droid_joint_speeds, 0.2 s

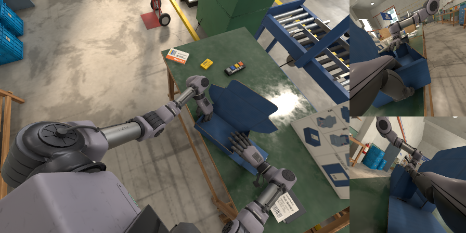R joints 23 8 65 78 -87 -86, 511 -111 833, 1 57 -82, 15 81 56, 26, tips 50 106 74, 30 141 100, 5 153 102, -20 145 97, -45 124 83. L joints 31 2 63 52 -103 -72, 501 135 844, -28 -21 -94, -10 98 -19, 9, tips 15 -33 124, 21 -56 125, 5 -58 124, -12 -59 121, -32 -65 109. Torso joints 510. Base. Camera 199 41 1597, 25 27 -93, 73 -68 0

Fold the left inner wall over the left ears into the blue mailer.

[0.00, 0.00, 0.00, 0.00, 0.00, 0.00, 0.71, 0.005, -0.003, 0.000, 0.000, 0.000, 0.000, 0.000, 0.000, 0.000, 0.000, 0.000, 0.000, 0.000, 0.000, 0.000, 0.00, 0.00, 0.00, 0.00, 0.00, 0.00, 0.92, -0.006, 0.044, 0.010, 0.000, 0.000, 0.000, 0.000, 0.000, 0.000, 0.000, 0.000, 0.000, 0.000, 0.000, 0.000, 0.000, 0.000, 0.000, 0.00]
